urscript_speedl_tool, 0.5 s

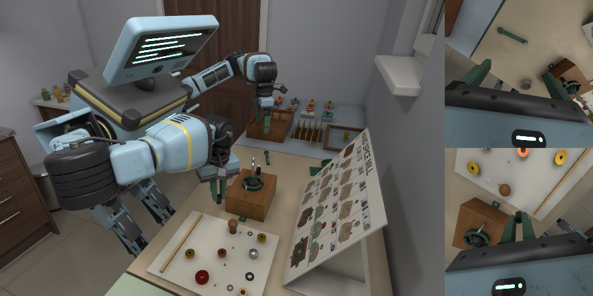R -23 461 564, -1 100 0, -93 -1 -36, 14. L 151 395 923, 0 100 0, 10 0 -99, 110. Base. Camera 577, -1 48 88, 100 3 0

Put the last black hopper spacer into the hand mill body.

speedl(in_tool([-0.020, -0.166, -0.072, 0.00, 0.00, 0.00]), a=5) # right
rq_move(255) # right
speedl(in_tool([0.000, 0.000, 0.000, 0.00, 0.00, 0.00]), a=5) # left
rq_move(0) # left
set_base([0.000, 0.000, 0.000])
